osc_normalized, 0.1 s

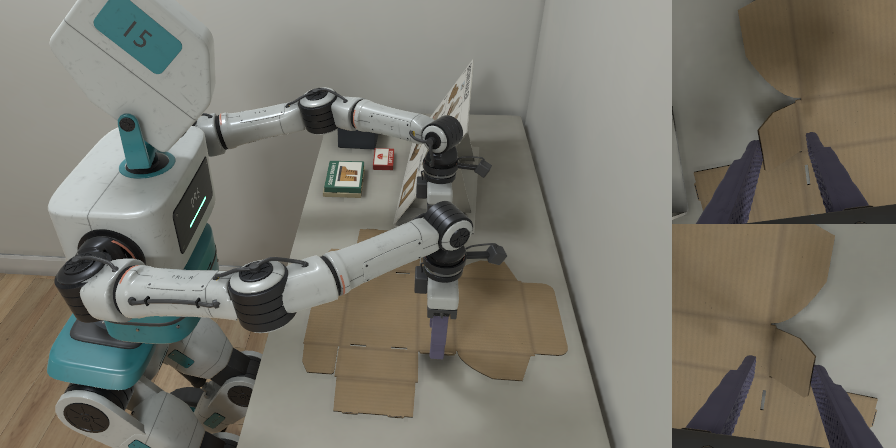R 610 -139 64, 0 5 -100, 0 -100 -5, 61. L 609 129 65, 0 -5 -100, 1 -100 5, 49. Base. Camera 548 -935 893, -11 80 -59, 99 12 -3

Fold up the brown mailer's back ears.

[0.002, 0.034, 0.026, 0.000, 0.000, 0.000, 0.23, 0.001, -0.033, 0.027, 0.000, 0.000, 0.000, 0.34, 0.000, 0.000, 0.000]
